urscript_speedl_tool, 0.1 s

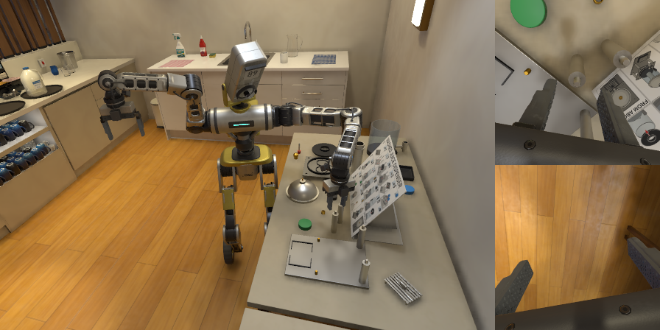R -502 480 993, 0 100 0, 99 0 10, 110. L 290 793 874, 0 100 0, 96 0 27, 48. Base. Camera 941, -4 55 83, 100 8 0

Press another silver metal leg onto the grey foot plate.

speedl(in_tool([0.000, 0.000, 0.000, 0.00, 0.00, 0.00]), a=5) # right
rq_move(0) # right
speedl(in_tool([0.003, -0.001, 0.007, 0.00, 0.00, 0.00]), a=5) # left
rq_move(144) # left
set_base([0.000, 0.000, 0.00])
